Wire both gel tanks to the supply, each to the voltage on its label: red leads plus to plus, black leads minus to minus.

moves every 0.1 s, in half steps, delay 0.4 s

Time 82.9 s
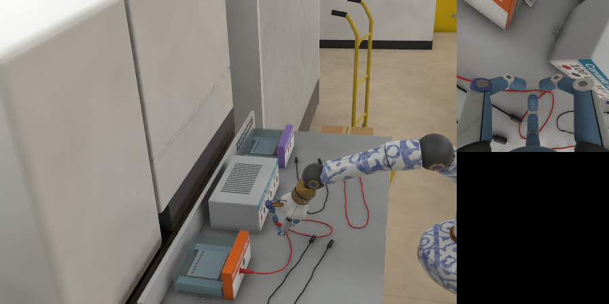C528 R522762615461587531528479594024t500480632i517510632m483510632e621681571

R507514520500504498500
hold
hold
hold
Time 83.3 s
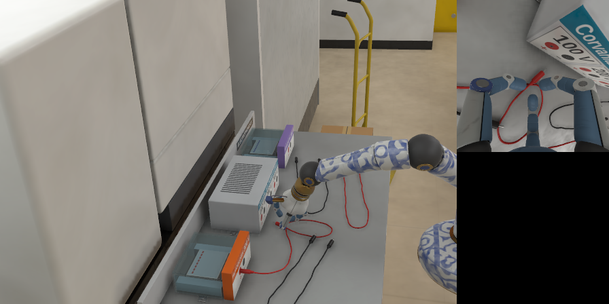C528 R526769631468588535536477590024t500480632i517510632m483510632e615684576

R493504508502496502500
R489508515502492502500
R485512521502488502500
R482514525502486502500
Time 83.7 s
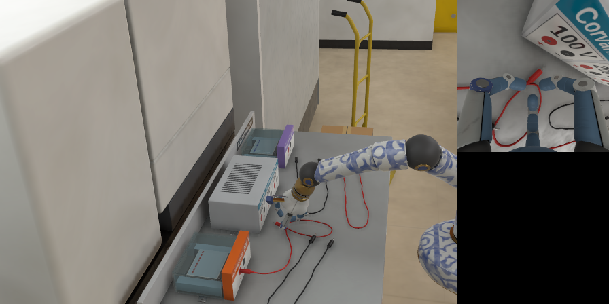C528 R527770632469588536537477590024t500480632i517510632m483510632e614685577

R485520519502490502500
R491524509
R496522502
R500516500
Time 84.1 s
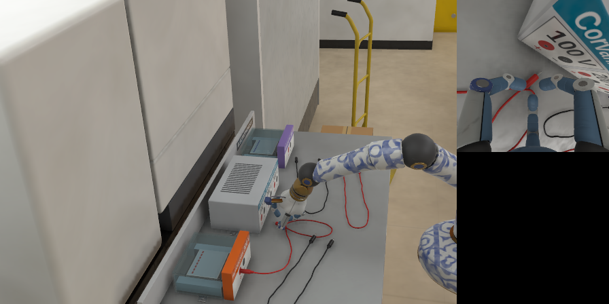C528 R524772636466587535531475592024t500480632i517510632m483510632e613685580

R504510498
R506506494
R513504489
R519504483t500500501m497499502
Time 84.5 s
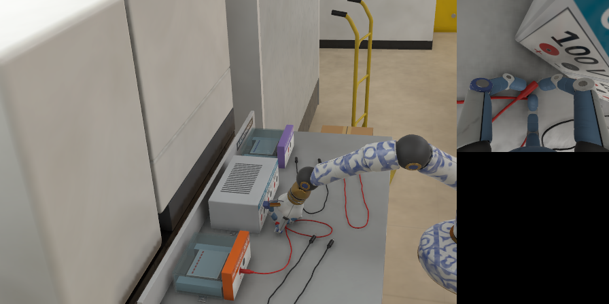C528 R522777638464587534528475593024t500480632i517510632m483510632e610687583

R523504479m496498502
R525504478m495498502
R526504476t500499501m495498502
R523502477m494498502
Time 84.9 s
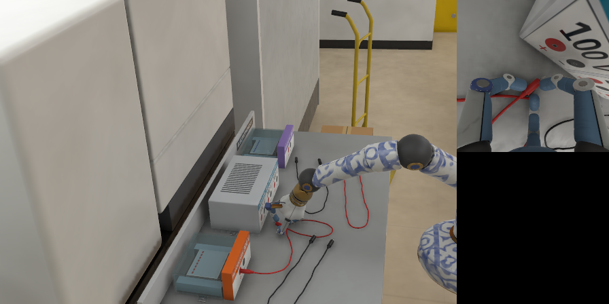C528 R524777636464587534528475593022t500480632i517510632m485511631e611686582

R515500485t500498501
R508494493t500498501
R500484500498500498500t500499500m494499502
R494474506496500498500m496499502
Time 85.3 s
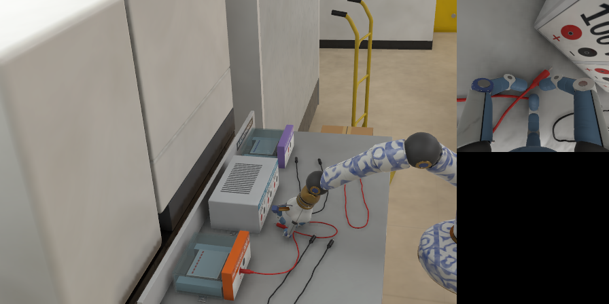C528 R529777632464587534528475593022t500481632i517510632m485511632e615683579

R485468513496500496500m500501500
R483470517t500501500m503501499
R489482511498500498500
hold
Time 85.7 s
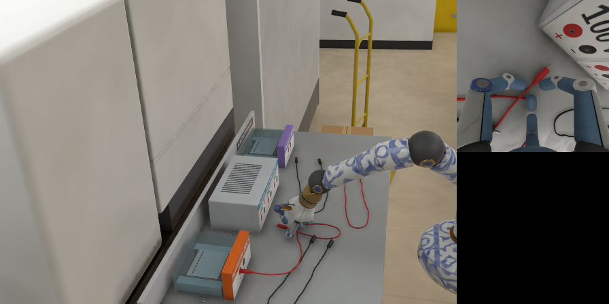C528 R530775631464587533528476593026t500479633i517510632m480509633e617682577

Rm502500500
Rm501500500
R500500502
R496506502500494500500
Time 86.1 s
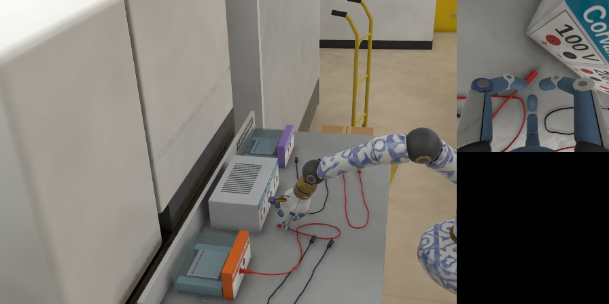C528 R527770633466589532527477593024t500480633i517510632m481510633e616681581

R494514504500486500500
R492520505500484500500
R492524505500486502500
R494526504500490502500
R498524502
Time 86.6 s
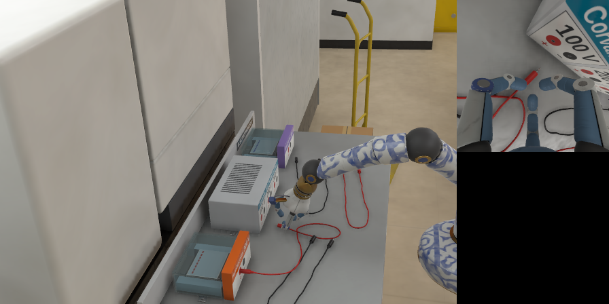C528 R527771633466589531525477594024t500480633i517510632m482510633e615681582

R500518502500498500500
R498512502
hold
Rt500498501
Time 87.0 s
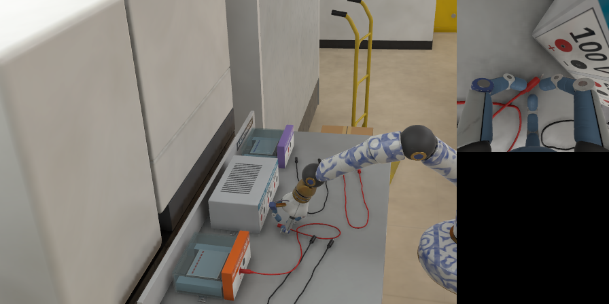C528 R525776634462588528516477596024t500480633i517510632m482510633e614681586

hold
Rm498500502
Rt500498502i500500501m497500502
hold
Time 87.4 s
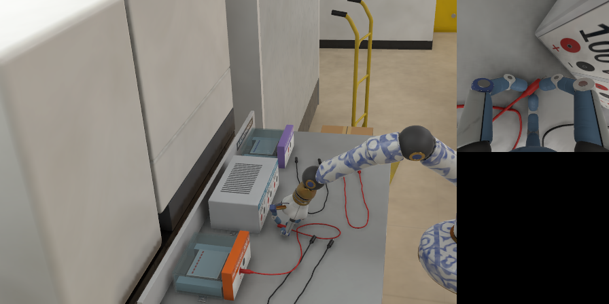C528 R525778634462588527515477596022t500481632i517510632m484510632e613682587

hold
Rt500501502i497498500m500499502
Rt500504501i496497500m503498501
R498510502i496497500
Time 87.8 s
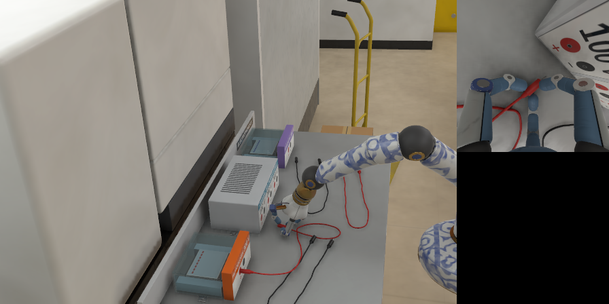C528 R525778634462589527515477596022t500481631i517510632m484510631e613682587

Rt500504501i495497500m503497501
Rt500499501m503498501
Rm500499500
R500512500t500498500m499500500
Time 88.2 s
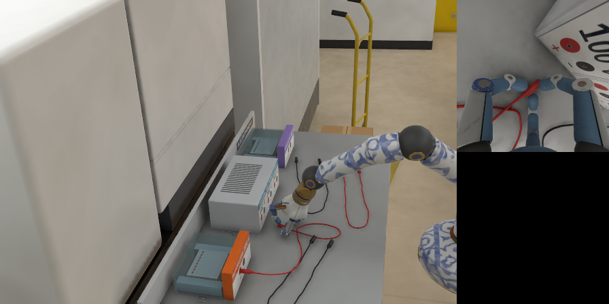C528 R525778634462588527515477596019t500483632i516509633m485509632e613682587

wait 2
Rt500501499i498499499m502498498
Rt500505498i494496497m506496496
Rt500507496i490494494m510494493
R500512500i489494494
Rt500506496i491495496m509494493
Ri496498501m509493494
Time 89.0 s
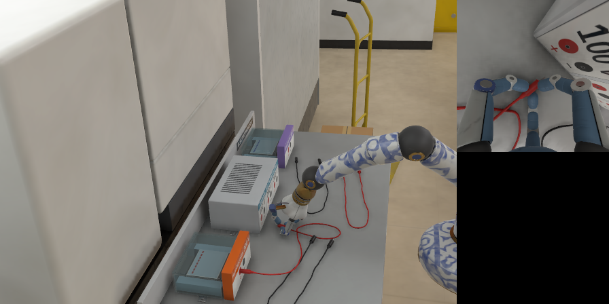C528 R525778635461588527515477596016t500484632i515509632m488507632e613682587

R500510500t500507496i499500503m509492493
Ri501501505
R500508500
R500498500i502501505m508490492
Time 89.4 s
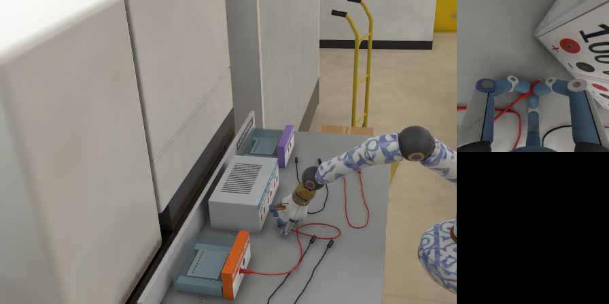C528 R525778635462588527515477596008t500486631i508504626m490508631e612683587

R500484502
R500464502i502502505m509489490
R500454500t500505496i504503505m507491492
R500456498m506491493
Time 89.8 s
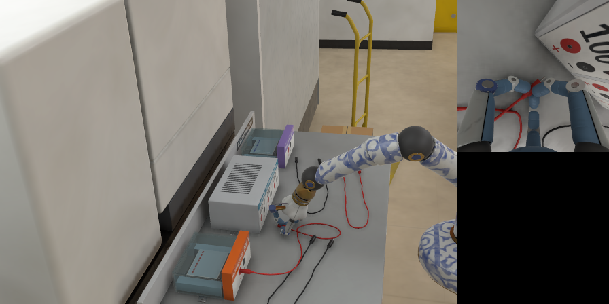C528 R525778634462588527515477596006t500487631i507504626m490508632e612683587

R500464500m507491492
R500480500i501501502
hold
hold
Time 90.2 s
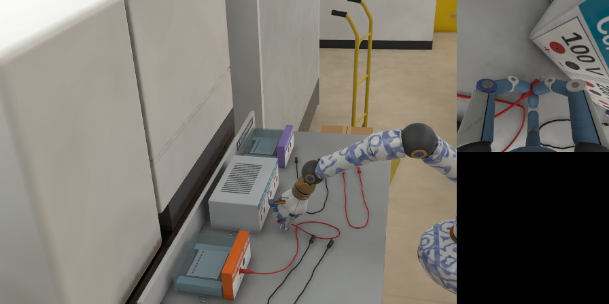C528 R525772635462588527515477596008t500486632i509505629m489507632e615680587

hold
hold
hold
hold
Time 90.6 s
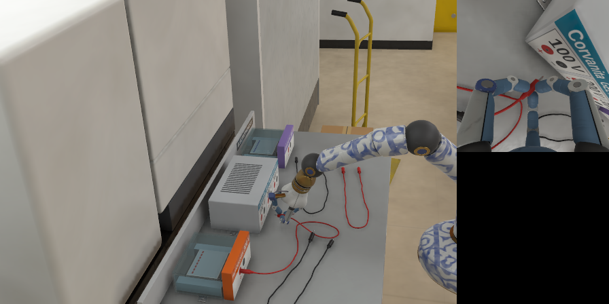C528 R525767634462588527515477596011t500486632i511507631m489507632e616678587

hold
R511490523498496504500
R523482550495490510500
R533478574493484516500
R539478587491482519500m508492492
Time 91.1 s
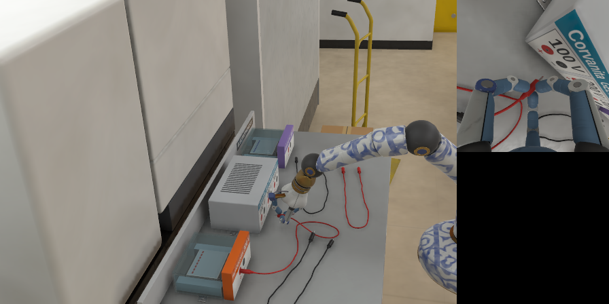C528 R525767634462588527515477596011t500486632i511507632m489507632e616678587

R540488597491482521500t500507495i498499499m509491491
R540500599491482521500t500508494i497498498m510490490e546478629
R538510599489482519500i496498498e542496627
R534520596489482519500e536514627
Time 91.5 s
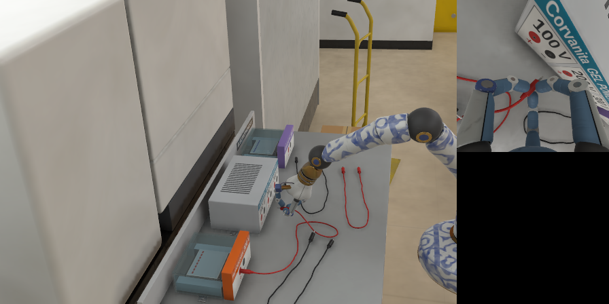C528 R529764644454586522510480598011t500486632i511507632m489506632e621671597

R516524593489484517500t500508495i498498500e522530618
R497522584489486515500e504542596
R476518555491492509500t500507495i500500501m509491491
R464510528t500508494i499499500m509490490
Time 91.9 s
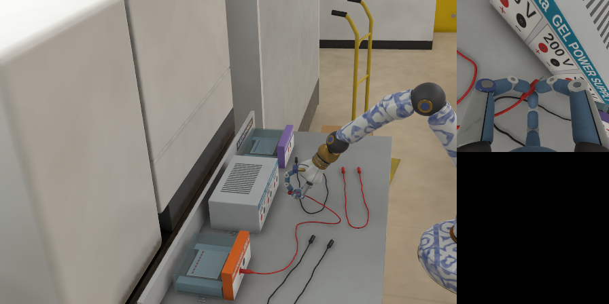C528 R537764664440579509499488599010t500486632i511506631m489506632e632666625

R473504508500498502500t500507495i501500501m508491491
Rt500506496i501501502m507492493
hold
hold
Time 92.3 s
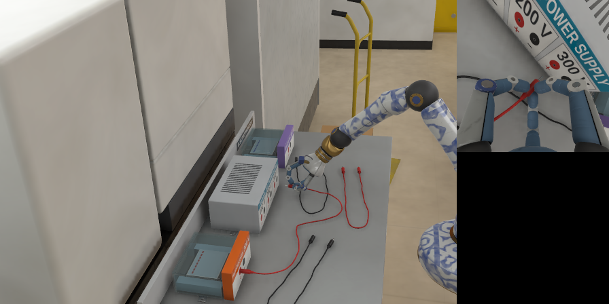C528 R537768681431573497490495599010t500486632i510506631m489506632e633673644

R488498501500504500500i501500501m508492492
R480494505500506500500
R482496503
R488498503
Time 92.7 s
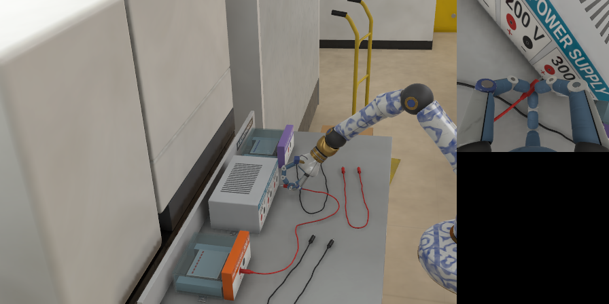C528 R534769682431572496489495599010t500486632i510506631m489506632e631676646

R494500504
R494502502
R494504502
R496504504
